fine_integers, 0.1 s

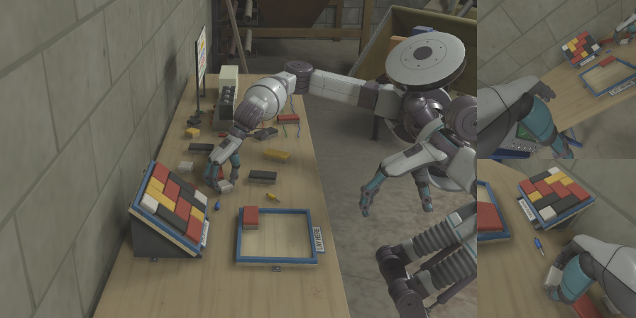R 818 30 33, 0 0 -100, 85 53 0, 43, tips 21 25 153, 30 88 154, 6 89 154. L 414 624 290, 0 0 -100, -100 0 0, 119, tips 21 14 152, 30 -130 154, 6 -130 154. Base. Camera 791 1681 914, -1 -90 -43, -100 1 0
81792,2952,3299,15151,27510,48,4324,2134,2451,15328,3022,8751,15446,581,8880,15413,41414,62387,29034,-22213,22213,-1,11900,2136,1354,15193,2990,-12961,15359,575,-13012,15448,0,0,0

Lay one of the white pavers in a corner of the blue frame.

81788,2952,4306,15150,27508,56,2757,2342,4637,14851,2903,7267,15156,582,8239,15265,41416,62388,29046,-22209,22209,-1,11900,2136,1354,15193,2990,-12961,15359,575,-13012,15448,-1,8,2
